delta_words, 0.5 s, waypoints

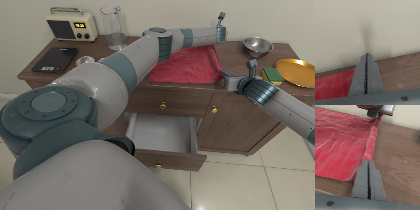R 306 484 574, -9 43 90, 99 1 10, 2. L 312 484 925, 16 46 87, 98 0 -19, 2. Camera 1340, 0 78 63, 100 0 0

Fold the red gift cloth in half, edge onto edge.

R right 10 up 60 ccw 1 open 1 L up 60 tipaway 0 open 2
